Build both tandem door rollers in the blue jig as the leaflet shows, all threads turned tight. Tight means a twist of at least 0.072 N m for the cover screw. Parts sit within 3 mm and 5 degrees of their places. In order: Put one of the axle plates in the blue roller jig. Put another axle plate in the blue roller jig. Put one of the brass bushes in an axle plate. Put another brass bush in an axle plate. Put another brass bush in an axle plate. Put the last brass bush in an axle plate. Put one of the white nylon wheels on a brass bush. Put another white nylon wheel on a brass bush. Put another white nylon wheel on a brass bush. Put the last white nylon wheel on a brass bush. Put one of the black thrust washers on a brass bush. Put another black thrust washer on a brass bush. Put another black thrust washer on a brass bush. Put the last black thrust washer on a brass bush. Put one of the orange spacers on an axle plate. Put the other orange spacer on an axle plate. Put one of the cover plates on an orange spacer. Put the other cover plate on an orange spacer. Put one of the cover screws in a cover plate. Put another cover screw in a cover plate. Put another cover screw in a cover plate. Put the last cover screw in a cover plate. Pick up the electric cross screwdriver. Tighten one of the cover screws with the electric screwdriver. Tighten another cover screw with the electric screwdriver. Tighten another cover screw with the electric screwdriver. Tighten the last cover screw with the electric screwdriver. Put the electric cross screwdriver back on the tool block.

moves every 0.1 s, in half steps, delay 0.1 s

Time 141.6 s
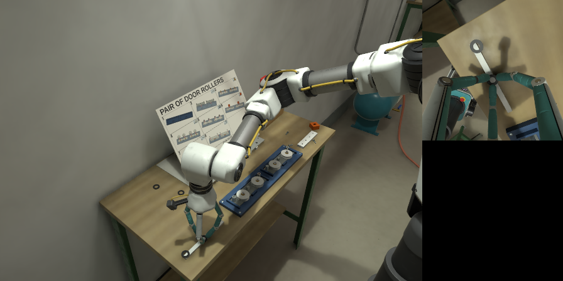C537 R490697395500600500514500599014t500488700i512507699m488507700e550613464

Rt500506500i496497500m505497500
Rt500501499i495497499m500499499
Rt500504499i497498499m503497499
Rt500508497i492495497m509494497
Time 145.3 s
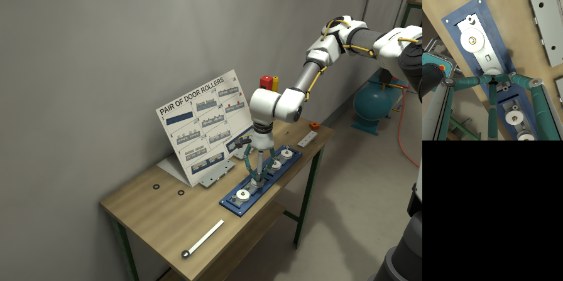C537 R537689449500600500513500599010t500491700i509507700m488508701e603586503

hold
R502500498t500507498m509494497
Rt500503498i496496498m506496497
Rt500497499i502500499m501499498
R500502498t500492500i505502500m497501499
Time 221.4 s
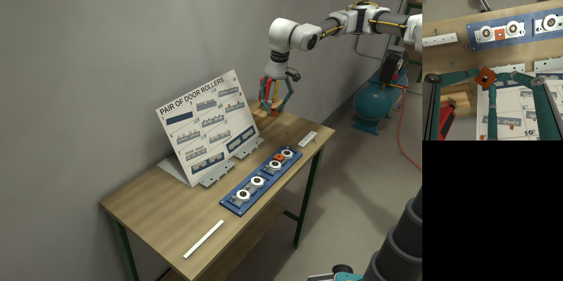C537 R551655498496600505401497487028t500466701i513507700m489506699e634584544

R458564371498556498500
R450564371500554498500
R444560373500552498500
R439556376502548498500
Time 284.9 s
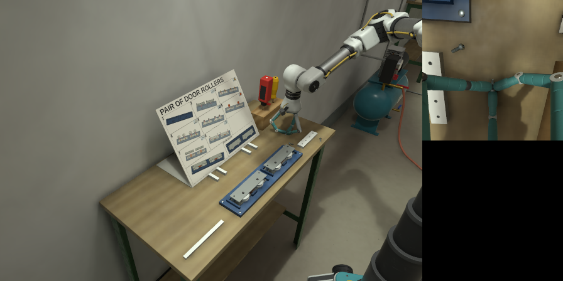C537 R580707531500600500462500593004t500492667i507504668m492505668e660592546

R502500498t500502499
hold
hold
R497480490502498500500
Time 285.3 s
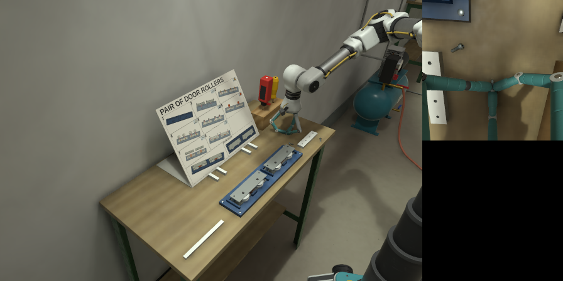C537 R580707531500600500462500593004t500492666i507504667m492504667e660592546

R489462478504492503500
R469448451509480505500
R451442422513466508500
R434444397517458509500
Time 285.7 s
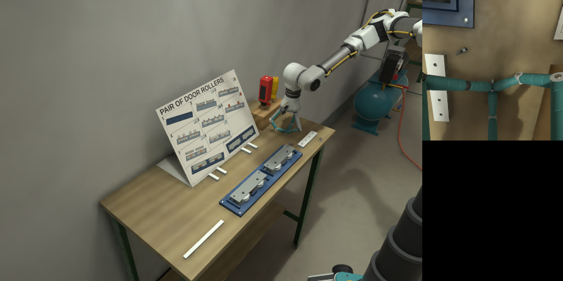C537 R578703529499600502459498591004t500492667i507504667m492504668e660592546

R426446384519452509500
R420452379521450509500
R421458375523450507500e404550468
R419470373525450506500
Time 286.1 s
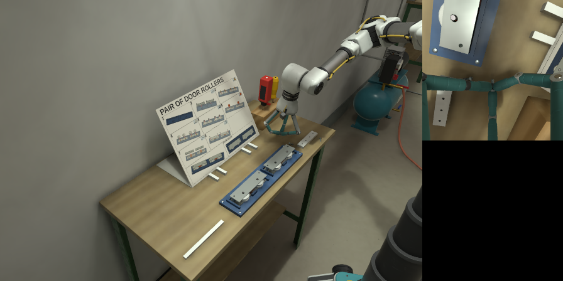C537 R567695513494599510439488578004t500492667i507504667m492504668e651598544

R417478373528450502500
R417486373528450500500
R418492371528452500500e369552425
R418494371528452500500e371542417
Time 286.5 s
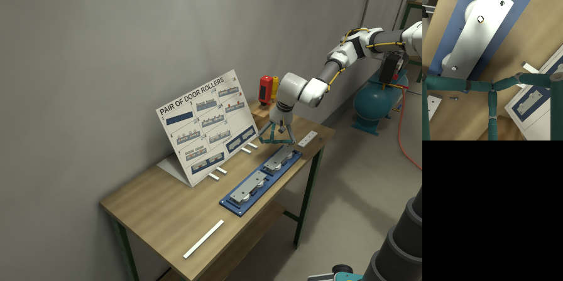C537 R554692495488597521421478557004t500492667i507504667m492504668e632607536

R418496371528452500500e374534409
R418494371531452498500e377528399
R418496371531452498500e382520394
R418496371531452498500e389512389
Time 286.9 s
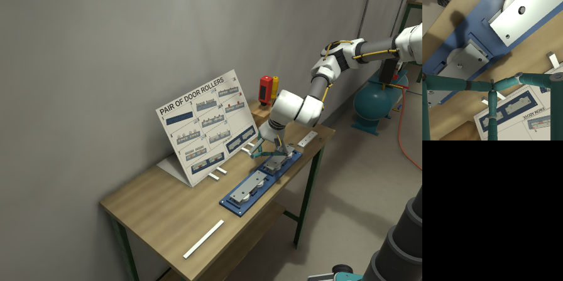C537 R540691476482593531409472531004t500492667i507504667m492504668e612613522

R418496371528452500500e397506386
R418494371528452500500e404498381
R420496371528452500500i499500500m503497498e413494378
R421496375528452500500e421490377
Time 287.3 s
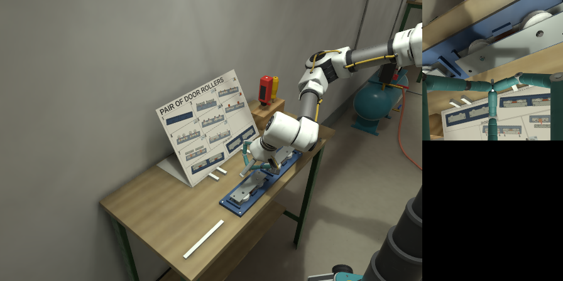C537 R526691457474588540404471502004t500492667i507504667m492504668e594615504

R426498382526456500500e434488383
R441506407520464499500
R459514433514476500500
R479514463508486501500
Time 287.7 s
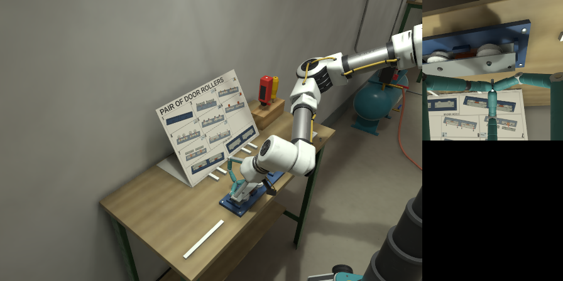C537 R514690440465582545407473475004t500492667i507504667m492504668e583614486

R490508482
R499502494500496500500
R501500496
hold
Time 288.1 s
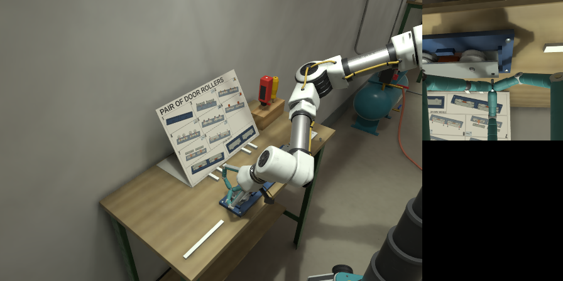C537 R510692435462580546408474469004t500492667i507504667m492504668e581614481

hold
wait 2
R503498496513500510500
R505498495524498518500
R507498491536496528500
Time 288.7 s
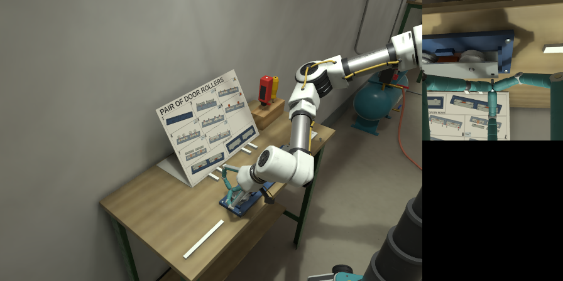C537 R510692436461580546409474468004t500492667i507504667m492504668e581614481

R507496491542496532500
R506496489545496535500
R506496489545496535500e496522429
R508496489542496534500
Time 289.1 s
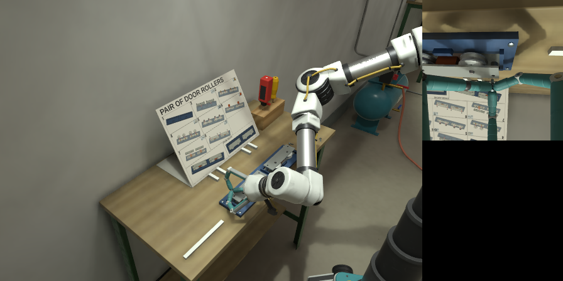C537 R510691436450563560414468461004t500492667i507504667m492504668e580617472

R505494491538496530500i499499499m504499497
R505494493527496522500
hold
hold
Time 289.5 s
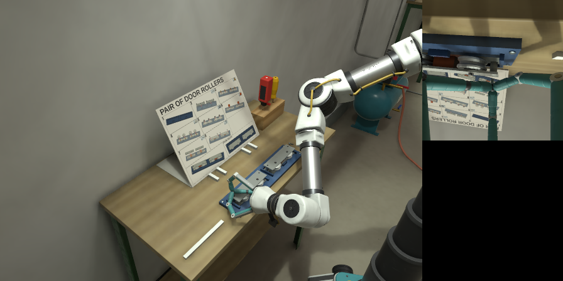C537 R510689435440540569420464452004t500492667i507504667m493504667e580621463

hold
hold
hold
hold
hold
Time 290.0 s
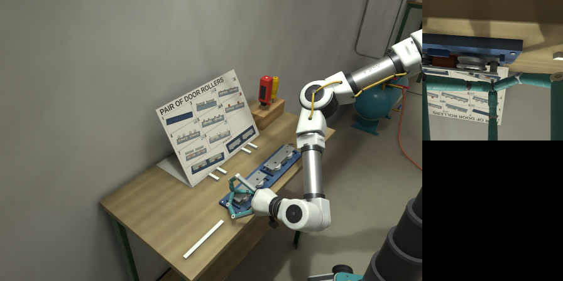C537 R510689435439537570421463450004t500492667i508504667m493505667e581621461

R502500498m503498498
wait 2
R502502498
R502504498
R502506498
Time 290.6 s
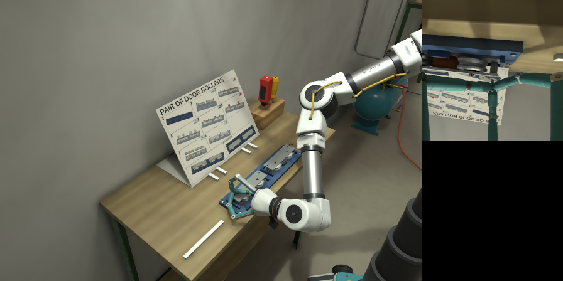C537 R511690435439537570421463450004t500492667i508504667m493504667e581622461

R500506498
R501506496
R501504496498500500500
R502504498
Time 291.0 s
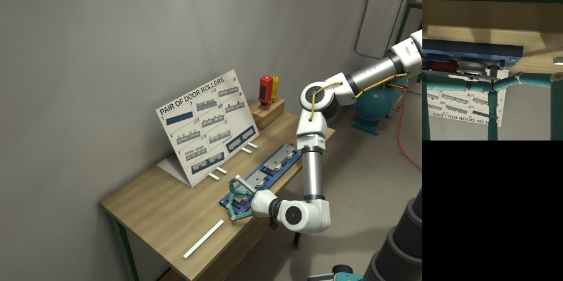C537 R511691435439537570421463450004t500492667i508504667m493504667e581622461

R502502498
R502502498i498500499m502498498
hold
hold
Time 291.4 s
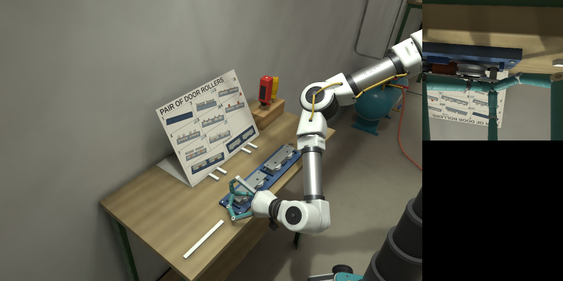C537 R511692435439538570421463451004t500492667i507504667m492505667e581623461

hold
Rt500501500i499500500m502499499
Rt500499500i500499500m501500500
Ri501500500m499500500
Rt500498500i502501500m498501500
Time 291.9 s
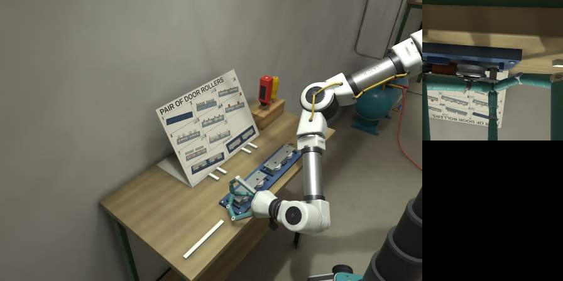C537 R511692435439538569421463451004t500492667i507504667m492505667e581623461

Rt500497500i503502500m498501500
Rt500497500i503502500m497502500
Rt500495500i505503500m497502500
Rt500496501i505502501
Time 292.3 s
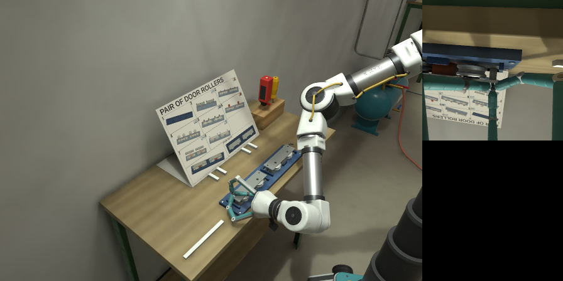C537 R511692435439538569421463451010t500489667i509506667m490506668e581623461

Rt500496501m498501500
Rt500496501i501500500
Rt500496502
R502498500496500497500i499500500
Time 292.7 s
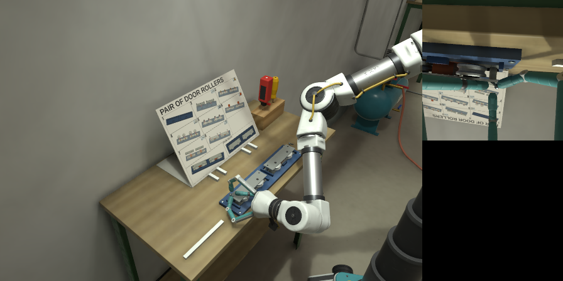C537 R511692435439538570421463451018t500486666i514508668m487508668e581623461

R502496500491502493500
R502496500484502488500
R502494500477502480500
R500494500467502475500e492472555
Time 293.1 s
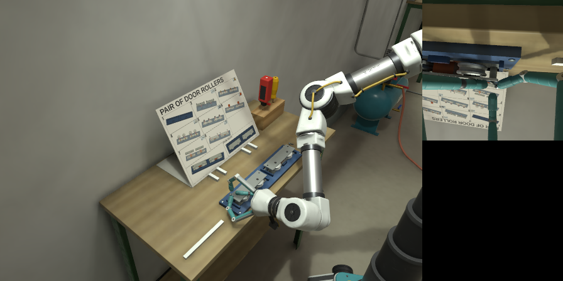C537 R511692435441542568420463453019t500484668i513508668m486508668e581622463

R500494498460502468500
R500494498455504465500t500501500
R500494498453504463500t500502499
R500496498453504463500
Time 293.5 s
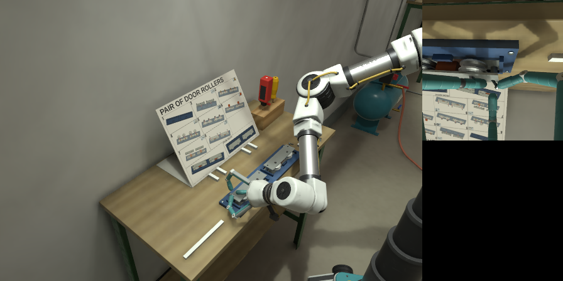C537 R511693434449563559414468460019t500483668i513508668m486508668e580618472

R500496498453502465500
R498496498453502465500
R498498498453502465500e510480554
R498498498453504463500
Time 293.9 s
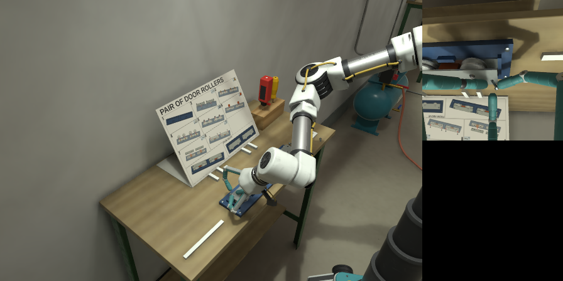C537 R512694433465584541408476469018t500484667i513508668m486508668e582615482

R498498498460502470500
R500498498473502480500
hold
hold
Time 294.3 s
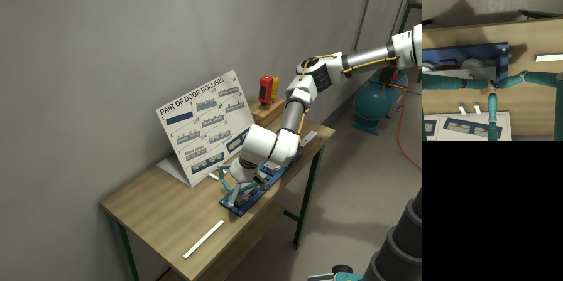C537 R513695432480596521404486475018t500484667i513508668m486508668e583613488

hold
hold
R500498498499502496500
R500498498497504490500
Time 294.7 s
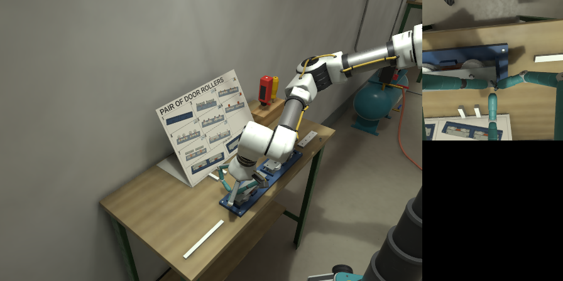C537 R513695432482597519404487475018t500484667i513508668m486508668e583613489

R498496498495510481500
R496496497492514473500
R496496497489520462500
R497496495488522456500
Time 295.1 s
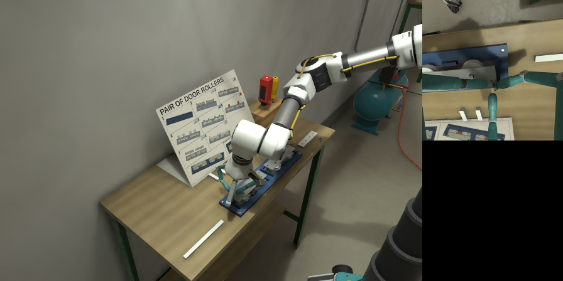C537 R513695432491598517402494479018t500484667i513508668m486508668e582612486

R497498495487526452500
R497500495485526449500
R497500495487524454500
R497500493488522458500
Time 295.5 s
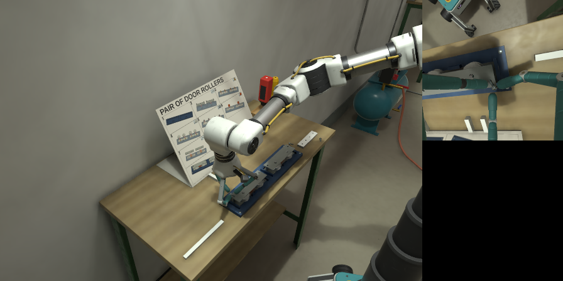C537 R514696431517598510402518492018t500484667i513508668m486508668e577610475

R499500494490516468500
R503500494493512477500
R505498497496508487500
hold
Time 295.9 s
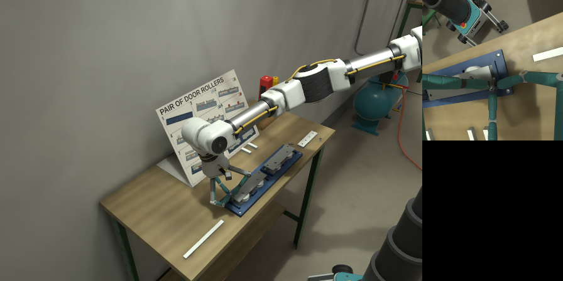C537 R514696430537593501407537500018t500484667i513508668m486508668e573607460

hold
hold
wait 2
R504500499t500505500i496497500m504497500
hold
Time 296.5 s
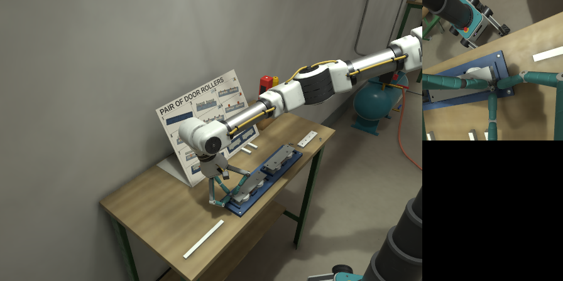C537 R515696430539592500408539501018t500484667i513508668m486508668e573606457

Rt500505500i496497500m504497500
Rt500505500i496498500m505498500
Rt500505500i495498500m505498500
Rt500501499i498499499m502499499
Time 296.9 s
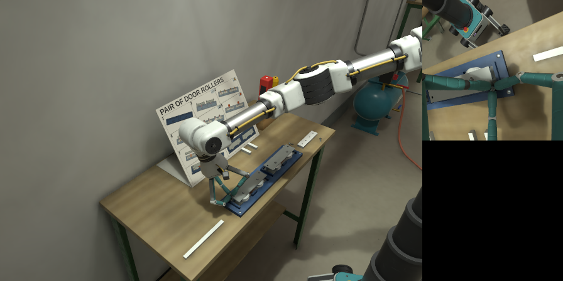C537 R515696430539592500408539501007t500491668i509505668m491505668e573606457

Rm502499497
Ri498499497
Rm502499498
hold
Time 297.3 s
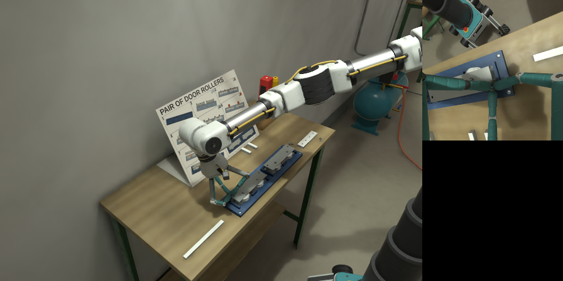C537 R515696430539592500408539501007t500491667i509505668m491505667e573606457

hold
hold
hold
R504496499
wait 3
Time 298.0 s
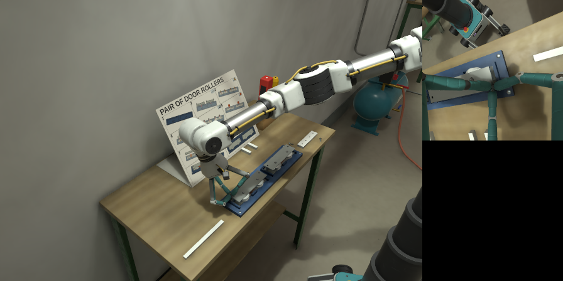C537 R515696430539592500408539501007t500491667i508505667m491505667e573606457

R505498497500500502500
R504498499499500504500
R504498499501500508500
R504496499501500510500
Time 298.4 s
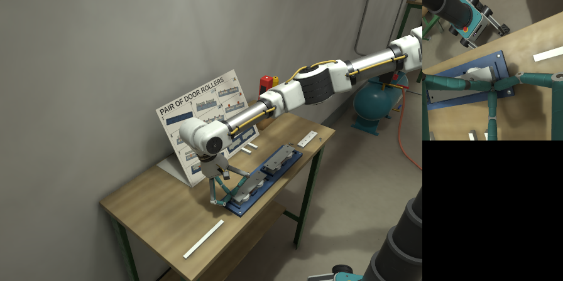C537 R515696430538592500408538501007t500491667i508505667m491505667e573607458

R504496499500500514500
R504494499500500516500
R504496499499500518500e513506563
R504494499499500520500
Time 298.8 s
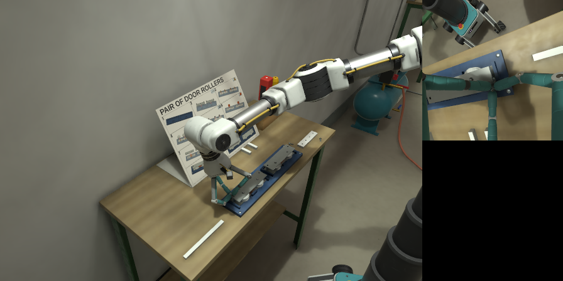C537 R515696430532595500405532501007t500491667i508505667m491505667e575609467

R504496499501500522500
R507496497501500522500
R507496497501500524500
R507494497499500524500
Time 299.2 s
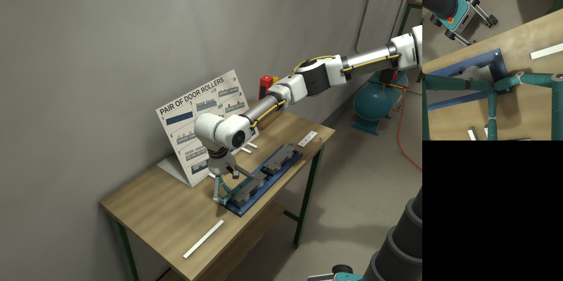C537 R514696430521598500402521501007t500491667i508505667m491505667e577610477

R505496497499500524500
R506496499499500524500
R504496499500500526500
R505496497500500526500
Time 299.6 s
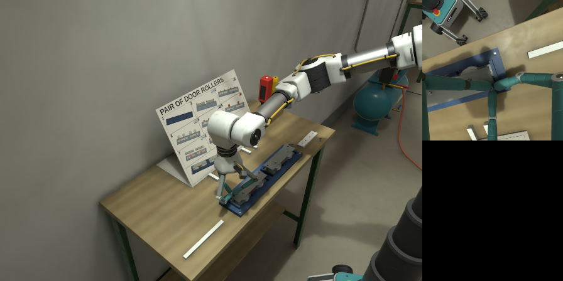C537 R514696430508600500400508501007t500491667i508505667m491505667e581612485

R505496497500500526500
R507496497500500526500
R507496497501500524500
R507496497499500524500t500502499i499499500m501499500
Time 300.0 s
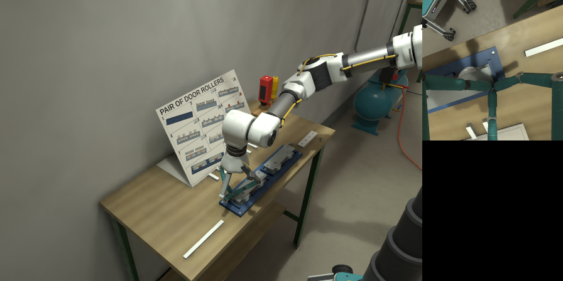C537 R513695430494600500400494501007t500491667i508505667m491505667e585614491

R505496497499500518500
R505496497
R505496497
hold
